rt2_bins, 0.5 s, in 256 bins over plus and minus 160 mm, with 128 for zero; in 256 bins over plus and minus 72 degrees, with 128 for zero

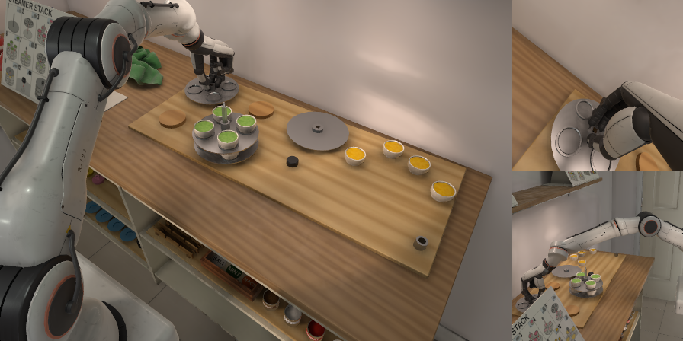R 834 341 898, 0 0 -100, 100 0 0, 14, tips 21 49 176, 34 84 178, 9 85 178, -14 57 90, -30 56 82. Base. Camera 55 -348 1514, 60 39 -70, 55 -83 1

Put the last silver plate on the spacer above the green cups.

0 127 127 176 128 128 128 255 128 132 127 128 126 127 128 126 127 128 129 122 128 130 124 128 128 128
